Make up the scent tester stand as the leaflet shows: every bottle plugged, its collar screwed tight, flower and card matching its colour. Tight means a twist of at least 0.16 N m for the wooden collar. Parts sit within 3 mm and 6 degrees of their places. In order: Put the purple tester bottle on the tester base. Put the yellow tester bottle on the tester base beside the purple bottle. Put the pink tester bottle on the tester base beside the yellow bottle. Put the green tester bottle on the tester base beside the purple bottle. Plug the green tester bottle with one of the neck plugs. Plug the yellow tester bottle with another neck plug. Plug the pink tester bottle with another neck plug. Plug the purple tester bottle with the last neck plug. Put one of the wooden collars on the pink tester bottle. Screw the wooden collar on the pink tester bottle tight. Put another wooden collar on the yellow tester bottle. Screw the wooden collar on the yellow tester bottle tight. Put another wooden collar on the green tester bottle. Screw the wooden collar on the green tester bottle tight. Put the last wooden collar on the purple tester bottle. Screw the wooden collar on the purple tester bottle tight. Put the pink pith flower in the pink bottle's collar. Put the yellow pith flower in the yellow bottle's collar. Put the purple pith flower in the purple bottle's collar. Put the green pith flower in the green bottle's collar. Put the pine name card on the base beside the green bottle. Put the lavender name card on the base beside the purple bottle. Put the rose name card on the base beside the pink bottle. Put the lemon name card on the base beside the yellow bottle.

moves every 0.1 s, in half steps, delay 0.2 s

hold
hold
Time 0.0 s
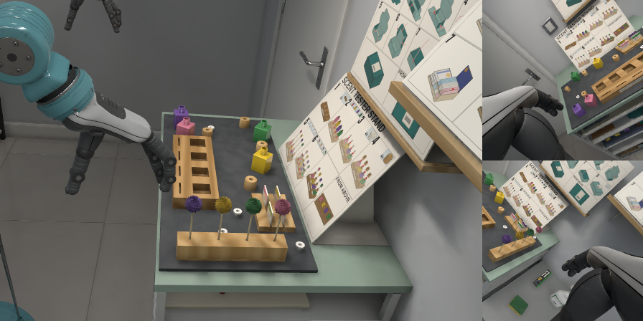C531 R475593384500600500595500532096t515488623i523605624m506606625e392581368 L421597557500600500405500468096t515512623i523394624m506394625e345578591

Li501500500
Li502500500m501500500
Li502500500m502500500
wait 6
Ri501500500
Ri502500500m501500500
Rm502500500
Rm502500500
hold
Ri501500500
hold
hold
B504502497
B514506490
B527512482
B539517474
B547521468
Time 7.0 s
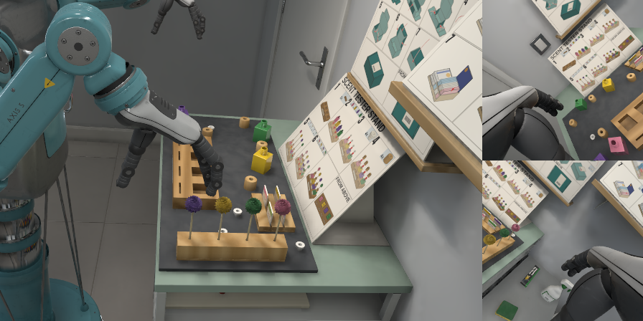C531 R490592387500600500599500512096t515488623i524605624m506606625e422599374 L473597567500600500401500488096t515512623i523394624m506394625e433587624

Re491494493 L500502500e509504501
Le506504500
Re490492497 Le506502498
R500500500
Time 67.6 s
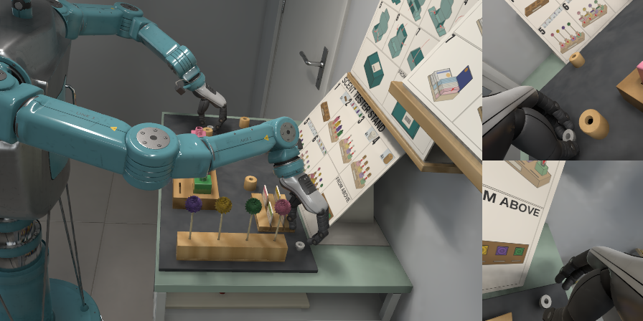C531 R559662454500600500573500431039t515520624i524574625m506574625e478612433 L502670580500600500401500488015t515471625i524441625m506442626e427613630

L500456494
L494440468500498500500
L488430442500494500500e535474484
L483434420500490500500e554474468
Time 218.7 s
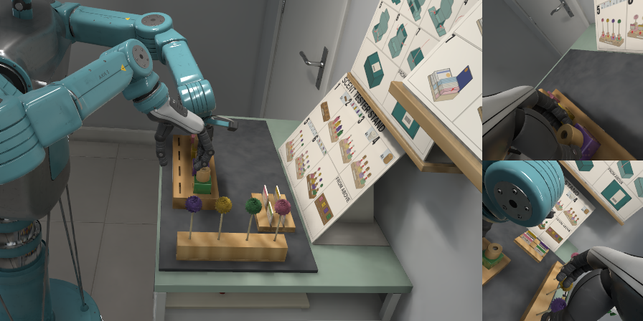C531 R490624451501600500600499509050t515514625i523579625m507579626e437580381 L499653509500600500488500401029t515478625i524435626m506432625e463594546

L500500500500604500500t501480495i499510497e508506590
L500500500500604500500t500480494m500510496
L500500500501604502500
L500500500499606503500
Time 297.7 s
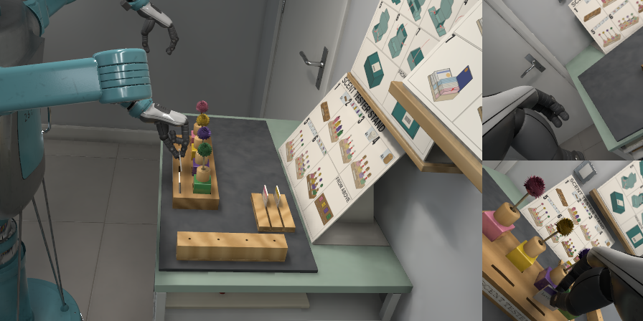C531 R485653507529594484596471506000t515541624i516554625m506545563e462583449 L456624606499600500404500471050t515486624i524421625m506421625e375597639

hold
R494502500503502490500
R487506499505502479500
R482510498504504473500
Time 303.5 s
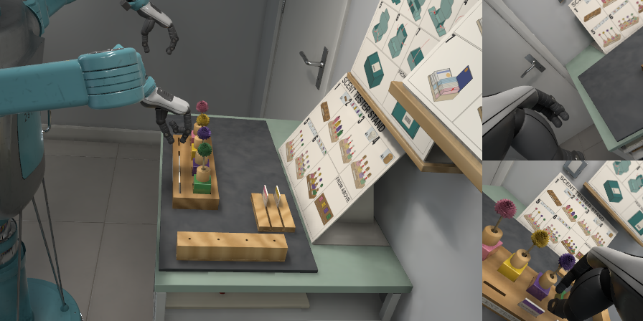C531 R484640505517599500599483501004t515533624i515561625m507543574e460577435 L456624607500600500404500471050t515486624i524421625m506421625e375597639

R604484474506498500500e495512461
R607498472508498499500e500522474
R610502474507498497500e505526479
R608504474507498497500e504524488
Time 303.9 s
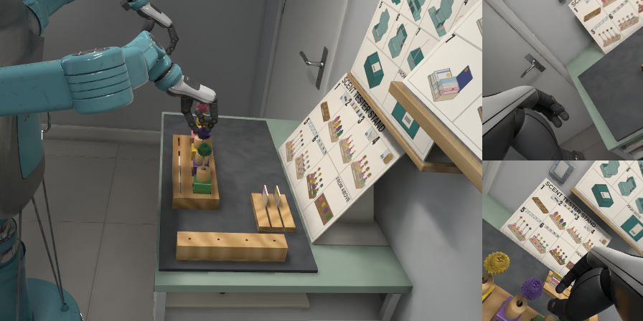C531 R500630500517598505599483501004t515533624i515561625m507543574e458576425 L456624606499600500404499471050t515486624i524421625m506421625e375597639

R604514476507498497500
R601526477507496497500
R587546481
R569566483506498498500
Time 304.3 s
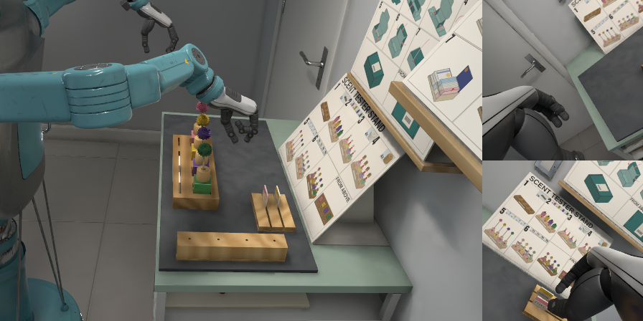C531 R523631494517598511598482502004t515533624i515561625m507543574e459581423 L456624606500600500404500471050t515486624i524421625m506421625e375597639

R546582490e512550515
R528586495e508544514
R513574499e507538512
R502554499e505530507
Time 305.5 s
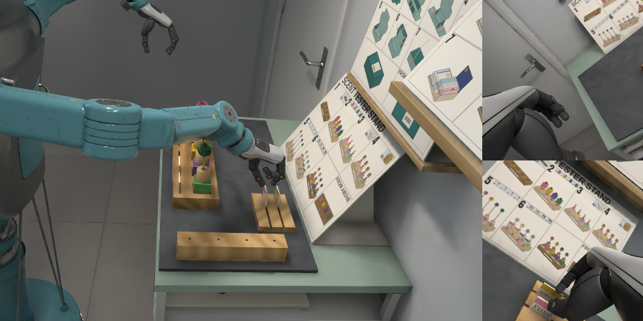C531 R540656490518597514598481503004t515533624i515561625m507543574e462597427 L456624606499600500404500471050t515486624i524421625m506421625e375597639

R502524499
R501528497
R499524498
R500518500
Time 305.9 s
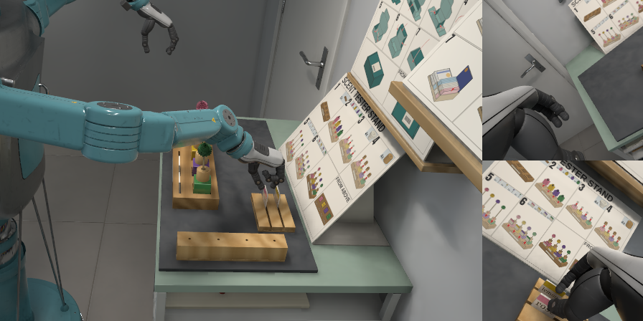C531 R540659490518597515598481503004t515533624i515561625m507543574e462599427 L456624606499600500404500471050t515486624i524421625m506421625e375597639

hold
hold
hold
Rt500503500i500498500
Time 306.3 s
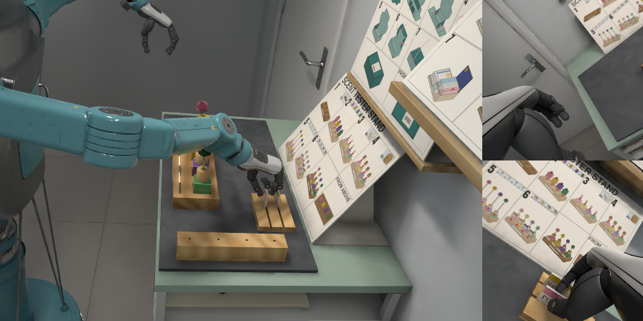C531 R540663490518597514598481503004t515533624i515561625m507543574e462601428 L456624606499600500404500471050t515486624i524421625m506421625e375597639

Rt500505500i500496500
Ri500496500
Rt500505500i500495500
Rt500504500i501495500
Rt500504500i501495500
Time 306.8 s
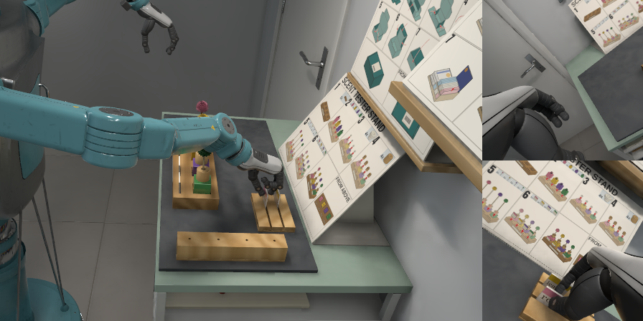C531 R540663490518597514598481503000t515537624i516558625m507543574e462601428 L456624606499600500404500471050t515486624i524421625m506421625e375597639

Rt500501499i500498499
Rt501505498i501495498m500500499
R500498500t501508497i501493497m500500497
R500480500
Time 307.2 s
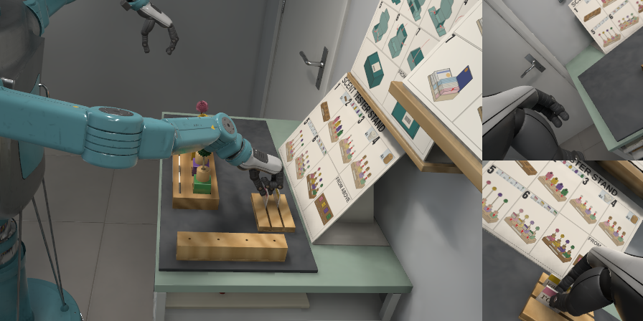C531 R540663490518597515598481503000t515539625i516554626m507543574e462601428 L456624606499600500404500471050t515486624i524421625m506421625e375597639

R500456500m500500497
R500426500m500500497e497458493
R500404500m500500497e494446491
R498394501m500500497e493444494
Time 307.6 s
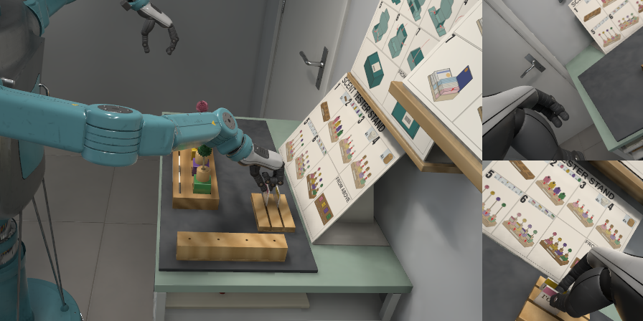C531 R540658490518597514598481503000t515540624i516554625m507543571e462599427 L456624606499600500404499471050t515486624i524421625m506421625e375597639

R493392505e493448498
R480396514m500500497e490444502
R464404527497500499500
R444424544495500498500m500500497
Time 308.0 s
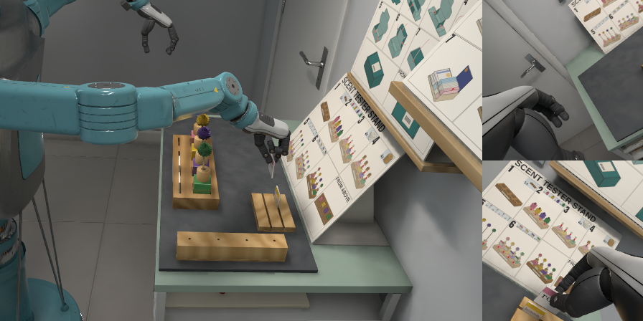C531 R540637491519597515598481503000t515540624i516554625m507543568e461588426 L456624606499600500404500471050t515486624i524421625m506421625e375597639

R428448557495502498500
R417472563494502496500
R412488565494500496500m500501498e496468538
R411496568494500496500e495468547
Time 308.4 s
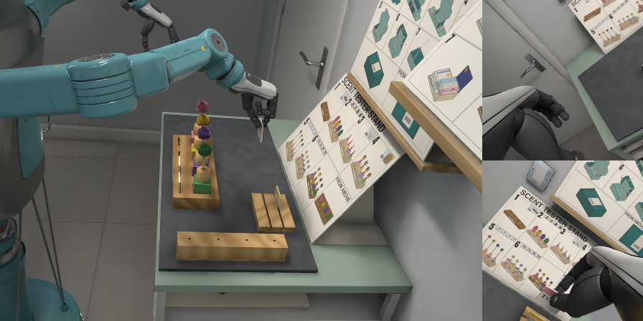C531 R529620499520597512598479503000t515540624i516554625m507543565e459577428 L456624606499600500404499471050t515486624i524421625m506421625e375597639

R413500567495502498500
R413502567495502498500
R411502568492502497500
R411500568492500497500e487478576
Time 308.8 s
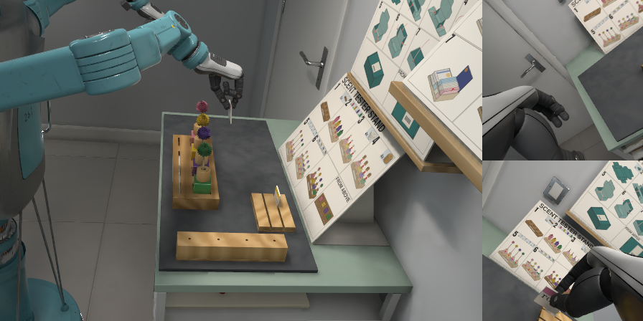C531 R510618514523597508597476503000t515540624i516554625m507544563e458571437 L456624606499600500404500471050t515486624i524421625m506421625e375597639

R411502568494500496500e481478583
R414510566494502496500e483492582
R420522564495502498500e493524585
R436544560495500498500e506562575
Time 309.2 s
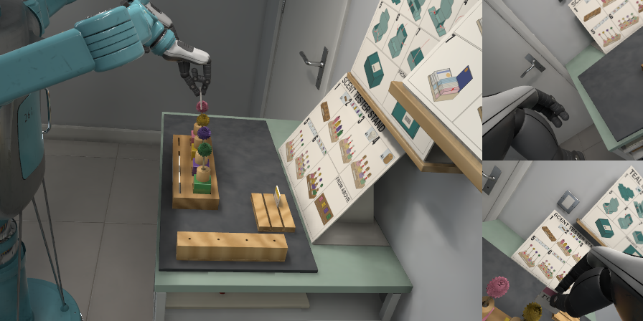C531 R491619528527596503596473503000t515540624i516554625m507544563e456567453 L456624606499600500404499471050t515486624i524421625m506421625e375597639

R455564550495500498500e509584567 Le502500499
R477580535e512594547
R498586522e513598527
R511588511e513606510
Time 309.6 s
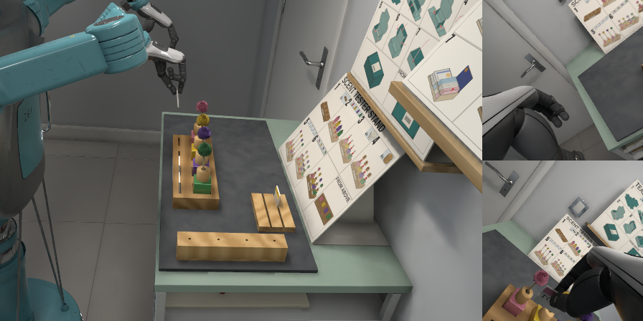C531 R477627541529596499596472504000t515540624i516554625m507544563e456578470 L456624606499600500404499471050t515486624i524421625m506421625e375597639

R519584503e509604501
R518570502e503586497
R513552501e499562496
R507528502e497532499
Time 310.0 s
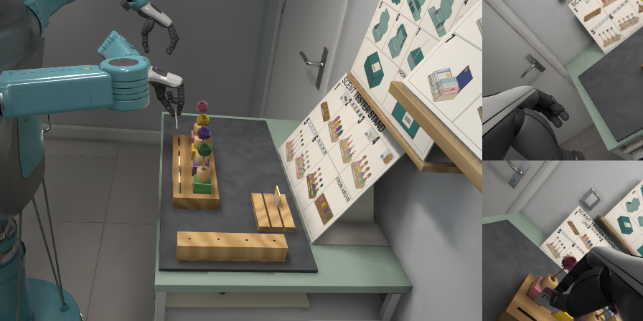C531 R479646544528596498596472504000t515540624i516554625m507544563e458599473 L456624606499600500404500471050t515486624i524421625m506421625e375597639

hold
hold
hold
R493502498502502488500e497516503
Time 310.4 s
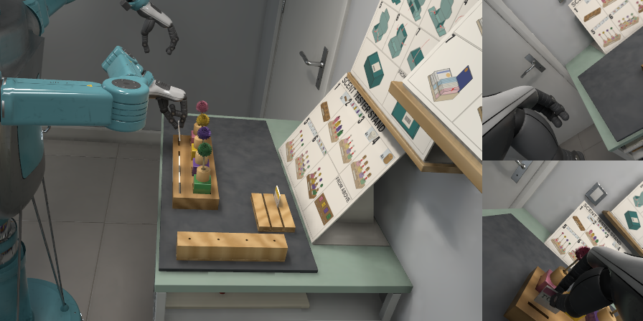C531 R481653544529596498596471504000t515540624i516554625m507544563e458608473 L456624606499600500404500471050t515486624i524421625m506421625e375597639

R488506498503502480500e494532507
R484510498504502473500e490540508
R483510496505502468500e487540511
R482510498503502471500e485538512
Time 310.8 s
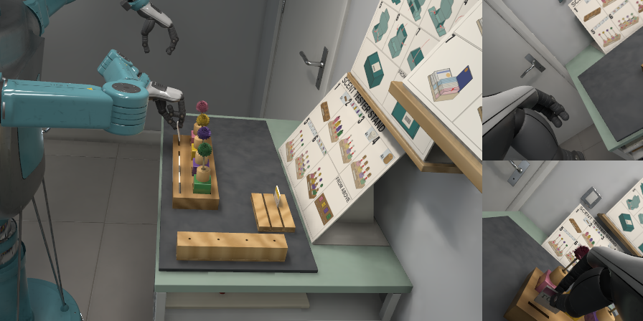C531 R480653544536593499593464503000t515540624i516554625m507544563e458611473 L456624606499600500404499471050t515486624i524421625m506421625e375597639

R487510499502502478500e487536510
R493508498501502487500e491528504
R497506499e494522500
R500504500e495516498
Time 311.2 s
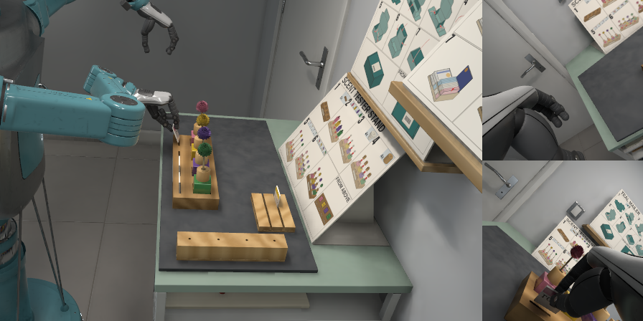C531 R477655544554584501584446500000t515540624i516554625m507544563e455619475 L456624606499600500404500471050t515486624i524421625m506421625e375597639

R500504500e497516497
Re497516497
R497502499
R497500499499500503500
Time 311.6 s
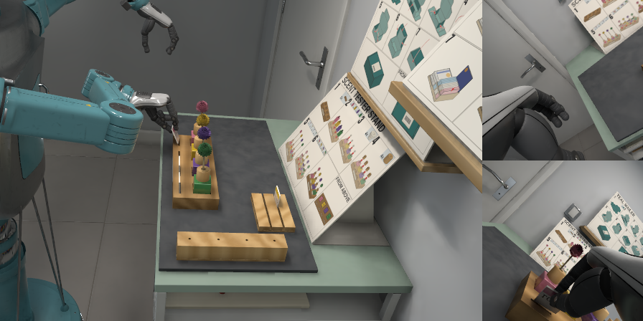C531 R477656543556583500583444500000t515540624i516554625m507544563e454623475 L456624606499600500404500471050t515486624i524421625m506421625e375597639

R500500500498500507500
R510498503497500520500
R518498502496500534500
R522498502495498541500
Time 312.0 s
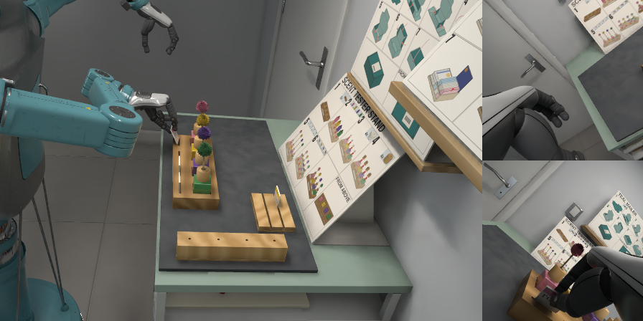C531 R476656543554584500584446500000t515540624i516554625m507544563e454624475 L456624606500600500404500471050t515486624i524421625m506421625e375597639

R523498504495498541500e510474494
R514498503497500525500e510472498
hold
hold
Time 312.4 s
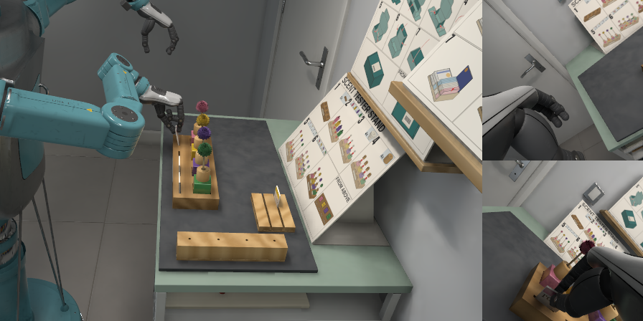C531 R480656544529596497596471502000t515540624i516554625m507544563e455622473 L456624606499600500404500471050t515486624i524421625m506421625e375597639

R500498500
R500498500501500502500
R504500505501500508500
R507502508503500512500e503488501
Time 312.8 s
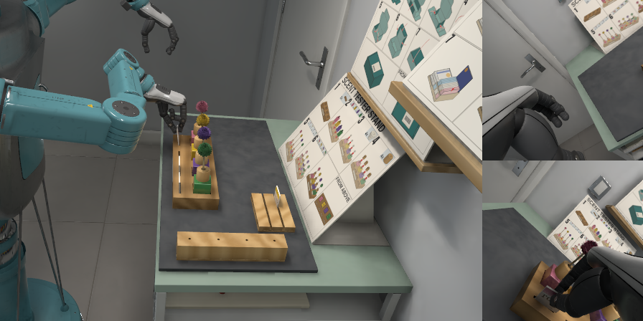C531 R480656544525597497597475502000t515540624i516554625m507544563e456620473 L456624606499600500404500471050t515486624i524421625m506421625e375597639

R505504507503500512500e504484499
R504506499505500507500e507488491
R503508492510498503500e509496479
R503510490514498503500e512500470
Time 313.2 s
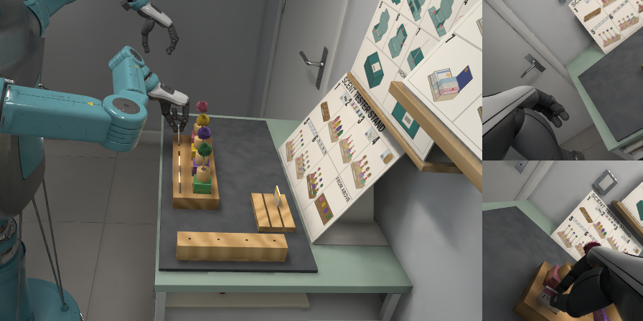C531 R481656545518598498598482501000t515540624i516554625m507544563e456618473 L456624606499600500404500471050t515486624i524421625m506421625e375597639

R501510491519500503500e513500467
R503510490519500503500e512504465
R502506493512500502500
hold
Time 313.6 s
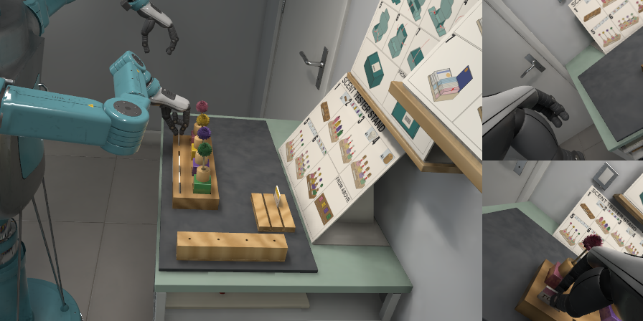C531 R481658544516598508599484500000t515540624i516554625m507544563e458618467 L456624606499600500404499471050t515486624i524421625m506421625e375597639

hold
R500500500
Rt502506498i501495498
Rt500502499i500498499
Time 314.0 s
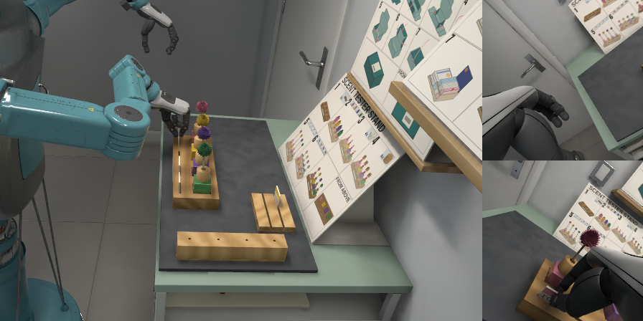C531 R481659543516598513599484499000t515540624i516554625m507544563e459619464 L456624606500600500404500471050t515486624i524421625m506421625e375597639

Rt500499500i500501500
Rt500499500i500501500
R500502500t500498500i500502500
Rt500498500i500503500
Rt500495500i499505500m500500502
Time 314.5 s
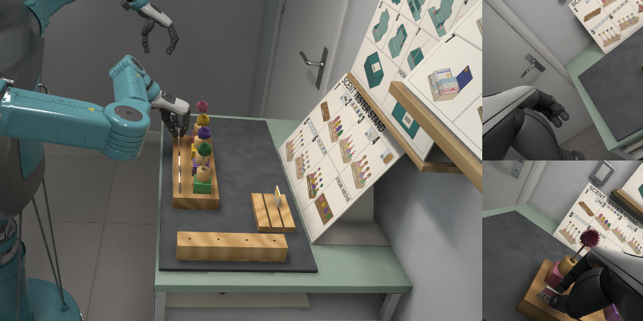C531 R481659543516598513599484500000t515539624i516555625m507544563e459619464 L456624606499600500404500471050t515486624i524421625m506421625e375597639

Rm500497504
Rm500499507
Rm500500504
Ri500501500m500500503
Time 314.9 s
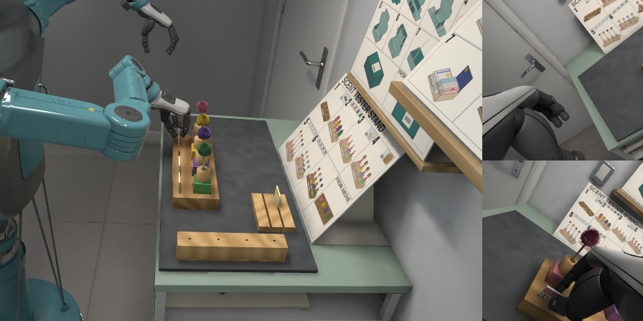C531 R481659543516598513599484500002t515535624i516559625m507544565e459619464 L456624606499600500404500471050t515486624i524421625m506421625e375597639

Rm500500502
hold
Rm500500502
R500496500m499500502
R500476500m499500502
R496452500m500500502e507462502
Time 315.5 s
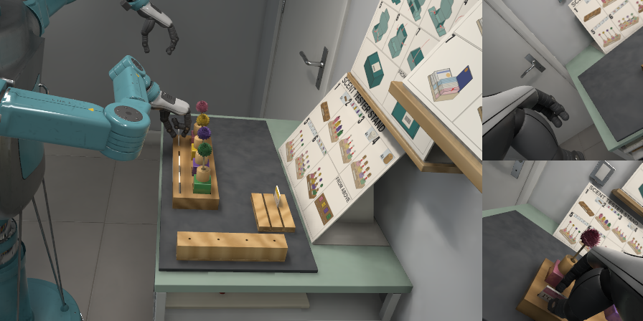C531 R481659543516598513599484500003t515533624i516561625m507543571e459619464 L456624606499600500404500471050t515486624i524421625m506421625e375597639

R487426499m500501502e512424504
R479406495e512394502
R484396487e506380493
R499398477498500501500e502394478
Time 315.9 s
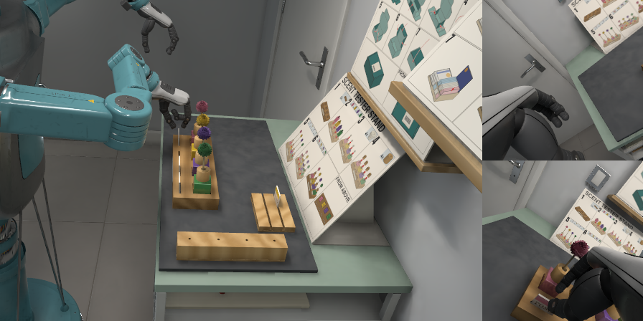C531 R480650543516598513599484500003t515533624i516561625m506543573e461610465 L456624606499600500404500471050t515486624i524421625m506421625e375597639

R529420460496498501500e503432460
R557448449496498500500e508466443
R580478440496500500500
R592500438496500500500
